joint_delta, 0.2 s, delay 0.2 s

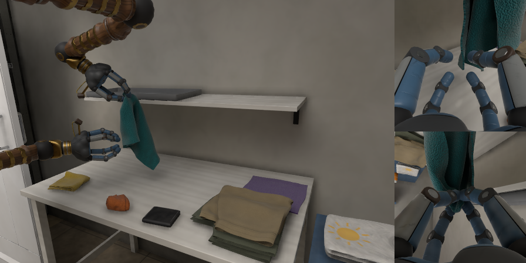R joints 9 89 -105 99 58 -116 97, 692 -41 414, 43 -61 -66, 85 3 53, 6, tips 0 -11 178, 10 -2 177, 0 14 177, -20 2 179. L joints 21 -12 -22 99 84 -37 42, 668 23 209, 78 -62 -5, -42 -60 68, 44, tips 0 32 179, 32 0 179, 0 -32 179, -31 0 179. Torso joints 544. Base. Camera -153 -836 545, 85 46 -25, 47 -88 -3

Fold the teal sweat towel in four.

R500500500500500499501494t500513492i480502487m500481488r523497486 L500497492498508520494501t500500500i500500500m500500500r500500500 B500500500
